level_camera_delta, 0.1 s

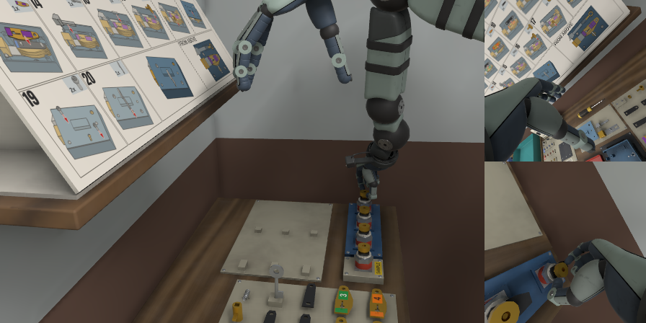R 260 466 997, 1 100 -1, -10 1 100, 17, tips 14 19 91, 14 60 92, 5 37 61, -9 34 54. L 48 87 478, 0 100 0, 100 0 -9, 81, tips 13 10 103, 18 -89 104, 3 -89 105, -11 -90 102. Base. Camera 1320, -2 34 94, 100 6 0

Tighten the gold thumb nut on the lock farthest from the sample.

R500500501500457500499t500500500i499500500m500500501r500500502 L500500501 B500500500
